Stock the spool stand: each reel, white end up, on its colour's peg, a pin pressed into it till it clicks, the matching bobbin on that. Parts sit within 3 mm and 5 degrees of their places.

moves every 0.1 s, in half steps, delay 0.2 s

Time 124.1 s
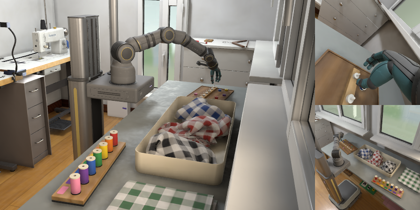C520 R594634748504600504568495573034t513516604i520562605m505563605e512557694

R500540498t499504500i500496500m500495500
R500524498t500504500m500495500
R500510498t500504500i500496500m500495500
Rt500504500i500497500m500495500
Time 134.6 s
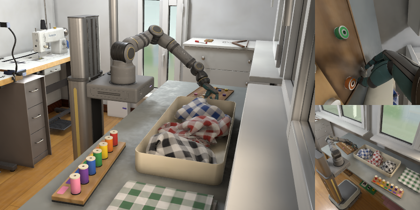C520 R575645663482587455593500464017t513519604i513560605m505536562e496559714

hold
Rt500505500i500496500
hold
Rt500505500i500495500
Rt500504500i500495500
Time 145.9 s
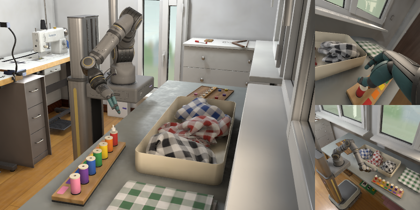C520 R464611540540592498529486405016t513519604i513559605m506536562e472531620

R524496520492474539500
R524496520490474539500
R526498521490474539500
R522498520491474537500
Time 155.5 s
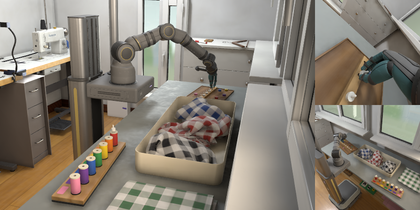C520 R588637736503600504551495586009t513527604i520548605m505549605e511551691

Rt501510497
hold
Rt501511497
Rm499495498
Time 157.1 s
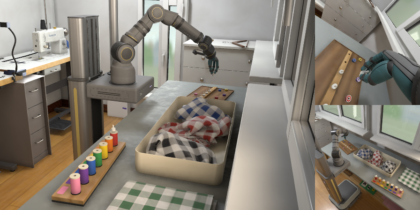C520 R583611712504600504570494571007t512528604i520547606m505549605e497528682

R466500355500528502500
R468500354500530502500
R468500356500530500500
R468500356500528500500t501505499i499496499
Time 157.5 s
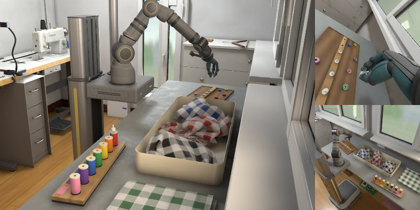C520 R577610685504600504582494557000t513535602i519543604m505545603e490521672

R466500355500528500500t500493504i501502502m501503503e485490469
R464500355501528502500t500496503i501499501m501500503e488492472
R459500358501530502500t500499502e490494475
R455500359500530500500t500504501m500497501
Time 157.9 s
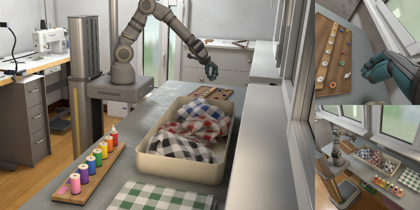C520 R572611662505600503590494542000t513534603i519544605m505545604e488519666

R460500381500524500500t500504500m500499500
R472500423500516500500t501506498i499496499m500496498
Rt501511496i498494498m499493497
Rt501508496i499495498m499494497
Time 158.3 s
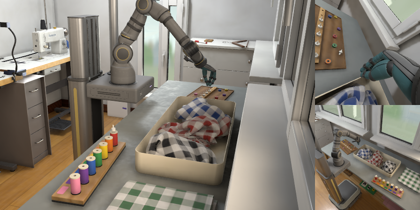C520 R565611640505600503596494528000t512535605i520543605m506543606e486518662

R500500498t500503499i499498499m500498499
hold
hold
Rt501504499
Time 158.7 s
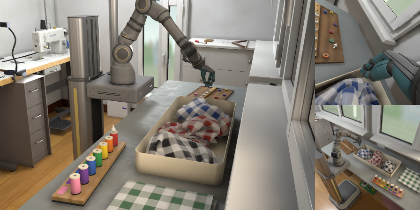C520 R564611638505600503596494526000t512535604i520541605m505542605e486518662

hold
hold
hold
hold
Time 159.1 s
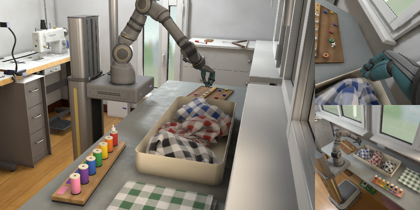C520 R564611638505600503596494526000t513535604i520542605m506542605e486518662

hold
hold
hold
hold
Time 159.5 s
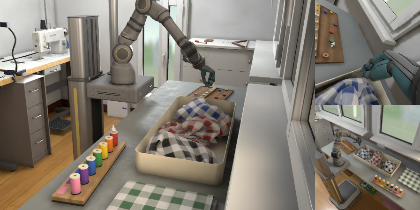C520 R564611638505600503596494526000t513535604i520542605m506542605e486518662

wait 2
Rt500501500i500502501m499497498
Rt500489502i502515503m498492491
Rt499472502i500531502m498489477
Rt499464500i495539499m499493465
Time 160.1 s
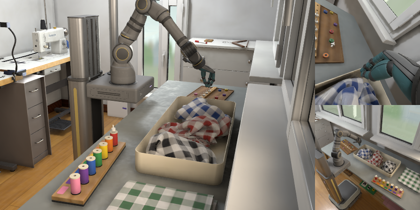C520 R564611638505600503596494526000t513534605i520544606m505541604e486518662

Rt501470498m501501469
Rt501478497m501505481
Rt501487497i496511496m501503494
Rm501502497
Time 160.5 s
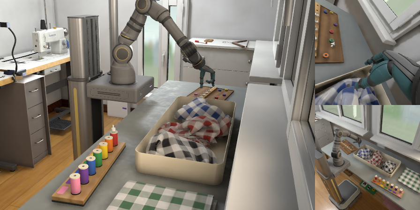C520 R564611638505600503596494526045t513500606i516581607m504534567e486518662

Rt500501500i498501499
R505500514496508507500t499509501i499494500
R513500532491518518500t499515501i499489500
R522500553487528526500t500513500i500492499
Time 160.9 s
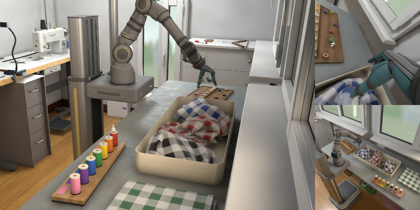C520 R564611638505600503596494526055t513492604i513583606m505536563e486518662

R528498561484534529500t500511500
R530498563484538529500t500511500i500495499
R530498563484540529500t500512500i500490500
R529498567487542528500t500510500i500488500
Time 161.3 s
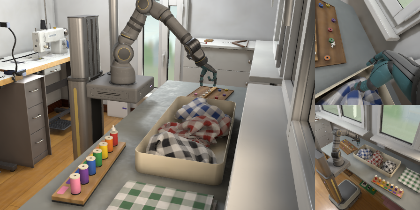C520 R567611646491600497599509511035t513508605i513573605m506536563e487519671

R528500569485544525500t500500499i500498500e533554609
R530504571486546521500t500505499i500494499m500500499e532564605
R531508574485546517500t500501500i500496500m499500500e531572598
R531516574486548513500t500503500e528578585
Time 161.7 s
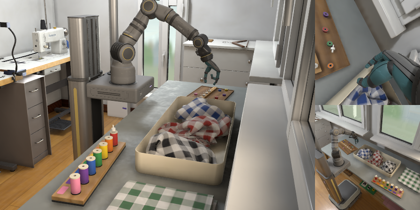C520 R571611656474596493596525487022t513516604i513564605m506536562e492527688

R529526573485548509500t500503500i500496500
R526538570483548502500t500499500i500499500
R523550565478546497500t500502500i500497500
R519560556475544492500t500500501i500501500
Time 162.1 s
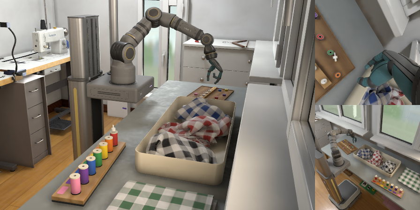C520 R576614669465593493587530460016t513520604i513559605m505536562e497540701

R517566548472540489500
R512572536470538486500i500501500
R508576527468536486500
R504576517470530486500t500500499
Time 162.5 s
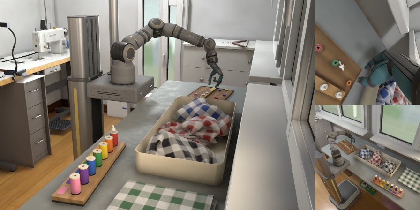C520 R579623678466593488575519437016t513520605i513559605m505536562e499555710

R504572509476524490500
R501554504484514492500
R500532500
hold
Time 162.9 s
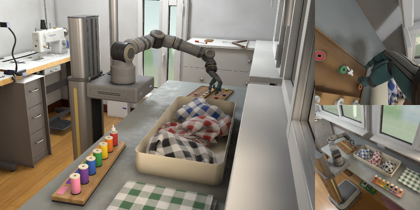C520 R580635681470593478564503423016t513520604i513559605m505536562e500569713

hold
hold
R502508500
R504518501500502502500
R504526501
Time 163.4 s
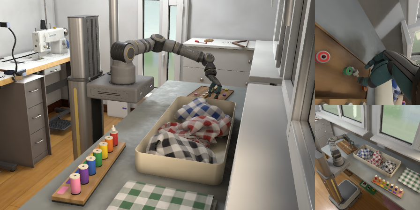C520 R580638681471593477563500422016t513520604i513559605m505536562e500571713

R502528500
R500526500
R499522498
R499514498
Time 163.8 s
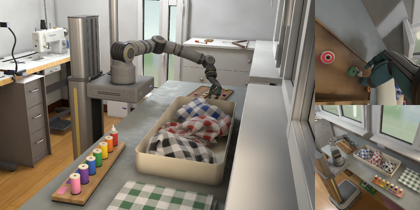C520 R581642682470592476562500422016t513520604i513559605m505536562e501574712

hold
R500502498
hold
R500500498
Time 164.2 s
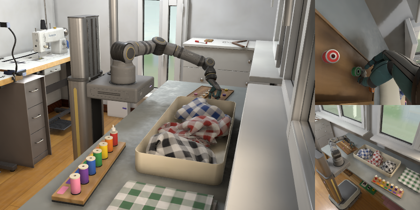C520 R580645682470593477562500422016t513520604i513559605m505536562e502575712

hold
Rt500504500i500495500
R500500498
R500494498i500495500
R500484498t500503500i500495500
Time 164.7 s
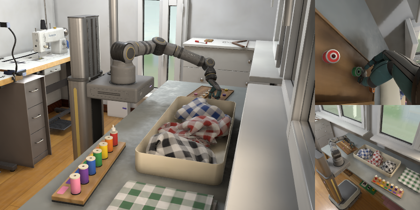C520 R581645682470593477562500422012t513522604i513556606m505536562e502575712

R499466498t500503500i500495500e494490507
R499450498t500503500i500494500e490480508
R500436498t499503500i500494500
R500428498t500503500i501494500
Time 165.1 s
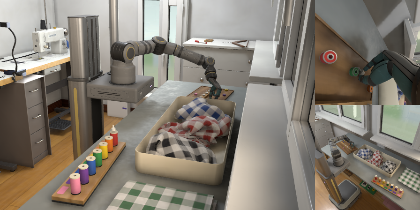C520 R581641681470592476562500422006t513525604i513551606m505536562e501573713

R500436498t500504500i501494499
R499458498t500504500i501495499
Rt500504500m501500500
Rt500504500i500498500
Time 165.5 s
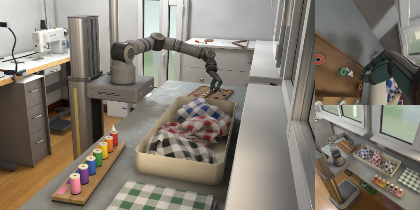C520 R581631681470593477562500422000t513529604i514544605m505536562e500568713

Rt500504500
Rt500504500
R500500498t500499500i500504500
R500510498t500493500i499510500
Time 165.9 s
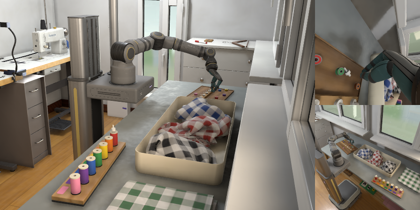C520 R581630681470593477562500422000t513533605i514543606m506537562e500568713

R500520498t500487500i499516500
R499528498
R499530498
R499532498
R499532498
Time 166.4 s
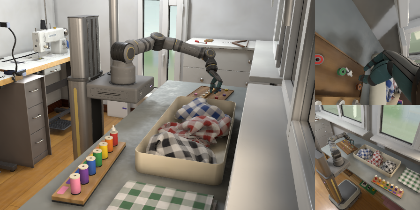C520 R581632681470593477562500422011t513523605i513556606m506537562e500569713

R499532498
R499530498
R500530498
R500528500
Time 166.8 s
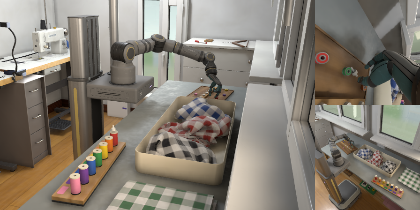C520 R580638681470592477562500422016t513520605i513559606m506537562e501572713

R500528500500500498500
R500526498
R500518498
hold
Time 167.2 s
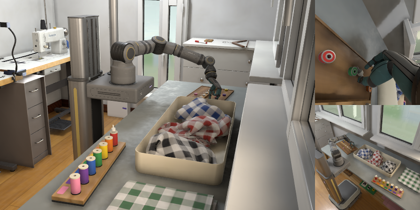C520 R580643681470593477562500422016t513520605i513559606m506537562e501575713

hold
hold
hold
Rt500507500i500494500
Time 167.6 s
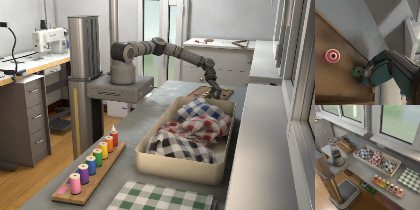C520 R580645681471593477562500422016t513520605i513559606m506537562e501575712

hold
Ri500494500
Rt500505500i500494500
Rt500505500i500494500
Rt500501500i500498500
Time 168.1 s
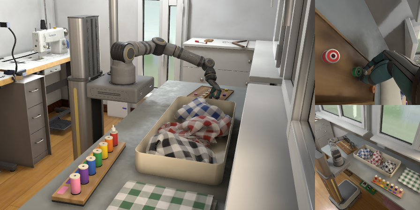C520 R581645681471593477562500422006t513526605i513553606m506536562e501575712

Rt500506498i501493498m500500499
R499500498t501511496i502488495m500500497
Rt502516494i503484494
Rm500500497
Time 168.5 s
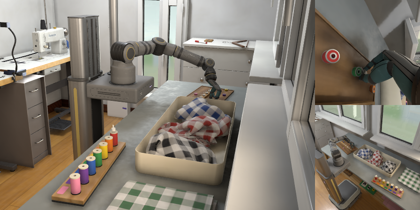C520 R580645681471593477562500422004t513527605i513551606m506537561e501575712

R500492498t502516494m500500497
R500482498i502485494
R500466498t501515495i502484494m500500497
R500450498
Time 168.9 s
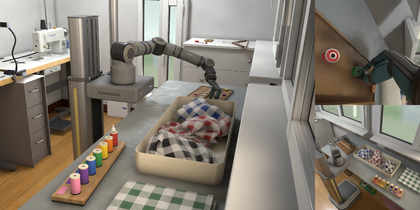C520 R580644681471593477562500422003t513528604i513551606m506537558e501575712

R500436500
R500428498m500500498
R499436498
R500458498
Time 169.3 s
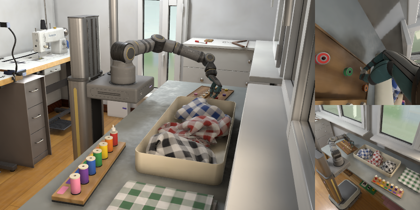C520 R580635681471593477562500422003t513528604i513551605m506537555e500570713

Rm500501498
hold
hold
hold
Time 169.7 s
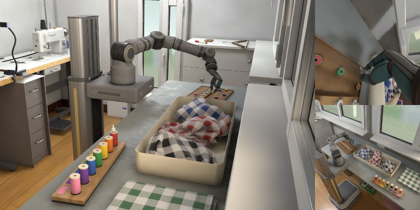C520 R581630681471593477562500422004t513528604i513551605m506538553e500567713

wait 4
R498468493504502499500e493486502
R495434486507504498500
R489404470514510495500
R484396455518514492500
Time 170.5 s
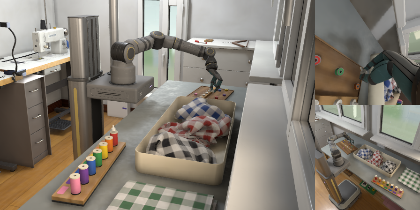C520 R580626681471593478561501421004t513528604i513551605m506538553e499565713

R476406432521516489500
R470420414523516489500
R464440398524516487500
R460456389524516487500e487432468
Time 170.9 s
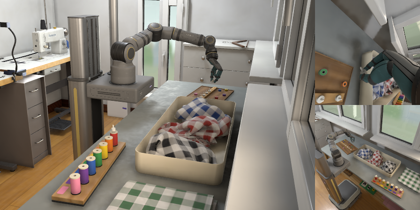C520 R578612674474596489556506417004t513528604i513551605m506538553e497555712

R457474384524516487500e490440465
R455484382522514487500
R455494382522514485500
R453496381522512485500
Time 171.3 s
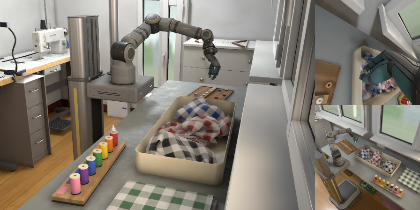C520 R571605655482598506549515414004t513528604i513551605m506538553e494541705

R451500383523512483500
R449500384520510484500
R446500386519510482500
R444500387517510482500e493454420
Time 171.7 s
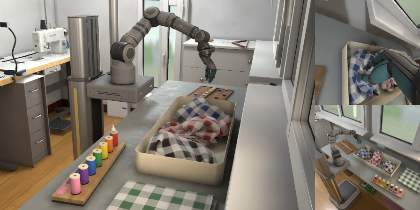C520 R564605636492598520544521413004t513528604i513551605m506538553e494531694

R441500388517510482500e488458417
R441500390516510479500e484462414
R438500392516510479500e479464410
R434500395514508479500e477468410
